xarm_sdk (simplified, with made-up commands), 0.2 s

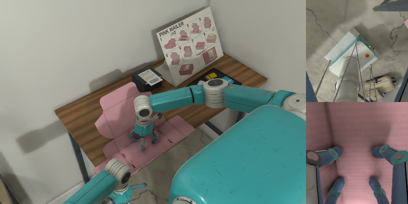R 503 -16 815, 0 1 -100, -68 73 1, 62, tips 0 -38 123, 38 0 123, 0 38 123, -38 0 123. L 323 229 816, -1 0 -100, 100 0 -1, 126, tips 0 103 101, 104 0 100, 0 -104 100, -104 0 100. Base. Camera -144 467 1841, 55 -46 -70, -64 -77 -1
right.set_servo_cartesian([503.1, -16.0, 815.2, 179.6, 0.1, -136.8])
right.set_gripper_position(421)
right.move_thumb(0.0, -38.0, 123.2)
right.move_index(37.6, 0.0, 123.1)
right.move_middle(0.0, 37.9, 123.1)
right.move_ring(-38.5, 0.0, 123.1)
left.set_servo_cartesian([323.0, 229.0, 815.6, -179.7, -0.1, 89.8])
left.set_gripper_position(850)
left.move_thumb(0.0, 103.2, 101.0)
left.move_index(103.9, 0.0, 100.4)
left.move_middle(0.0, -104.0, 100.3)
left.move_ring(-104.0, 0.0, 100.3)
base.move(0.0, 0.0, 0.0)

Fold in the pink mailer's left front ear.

right.set_servo_cartesian([501.6, -17.2, 805.0, 179.7, 0.3, -137.0])
right.set_gripper_position(394)
right.move_thumb(0.0, -38.2, 123.2)
right.move_index(42.0, 0.0, 125.0)
right.move_middle(0.0, 33.2, 122.4)
right.move_ring(-40.0, 0.0, 123.9)
left.set_servo_cartesian([367.9, 244.3, 808.2, -179.7, -0.1, 89.9])
left.move_thumb(0.0, 104.9, 98.5)
left.move_index(105.1, 0.0, 98.7)
left.move_middle(0.0, -106.1, 98.1)
left.move_ring(-106.0, 0.0, 97.9)
